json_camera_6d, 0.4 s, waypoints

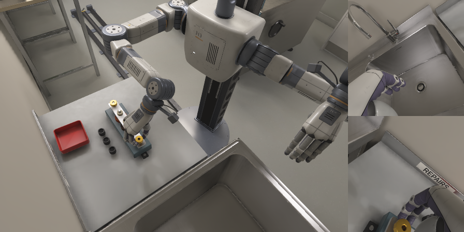R -129 84 836, -5 58 81, -82 44 -37, 21, tips 15 28 124, 24 64 126, 6 64 125, -10 40 62, -20 39 56. L 365 70 665, -5 58 81, 67 -58 46, 96, tips 15 12 123, 21 -106 124, 4 -106 125, -13 -107 122, -28 -104 102. Base. Camera 1673, 5 -58 -81
{"right": {"position": [-0.129, 0.084, 0.836], "rotation": [0.574, 0.682, -0.453, -0.817, 0.444, -0.367], "gripper": 0.021, "thumb": [0.015, 0.028, 0.124], "index": [0.024, 0.064, 0.126], "middle": [0.006, 0.064, 0.125], "ring": [-0.010, 0.040, 0.062], "little": [-0.020, 0.039, 0.056]}, "left": {"position": [0.365, 0.070, 0.665], "rotation": [-0.738, -0.570, 0.362, 0.673, -0.581, 0.458], "gripper": 0.096, "thumb": [0.015, 0.012, 0.123], "index": [0.021, -0.106, 0.124], "middle": [0.004, -0.106, 0.125], "ring": [-0.013, -0.107, 0.122], "little": [-0.028, -0.104, 0.102]}, "base": [0.000, 0.000, 0.000]}

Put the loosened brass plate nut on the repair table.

{"right": {"position": [-0.131, 0.081, 0.816], "rotation": [0.574, 0.682, -0.453, -0.817, 0.444, -0.367], "gripper": 0.007, "thumb": [0.017, 0.048, 0.117], "index": [0.022, 0.053, 0.122], "middle": [0.006, 0.056, 0.121], "ring": [-0.009, 0.040, 0.058], "little": [-0.020, 0.040, 0.053]}, "left": {"position": [0.365, 0.070, 0.665], "rotation": [-0.738, -0.570, 0.362, 0.673, -0.581, 0.458], "gripper": 0.096, "thumb": [0.015, 0.012, 0.123], "index": [0.021, -0.106, 0.124], "middle": [0.004, -0.106, 0.125], "ring": [-0.013, -0.107, 0.122], "little": [-0.028, -0.104, 0.102]}, "base": [0.000, 0.000, 0.000]}
